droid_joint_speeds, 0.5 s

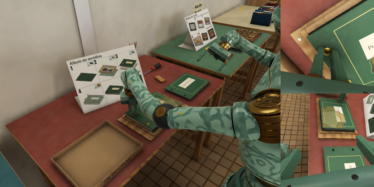R joints 30 55 -7 114 -102 92 -97, 455 -233 1028, 20 81 -55, 93 2 37, 110. L joints 75 15 -52 51 94 -120 -158, 632 198 879, -1 0 -100, -70 -72 1, 14. Torso joints 300. Base. Camera 61 764 1554, 55 -61 -57, -75 -66 -3

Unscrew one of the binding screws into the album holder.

[0.00, 0.00, 0.00, 0.00, 0.00, 0.00, 0.00, 0.00, -0.01, -0.01, 0.00, -0.03, -0.03, 0.03, -0.03, 0.87, 0.000, 0.000, 0.000, 0.000]
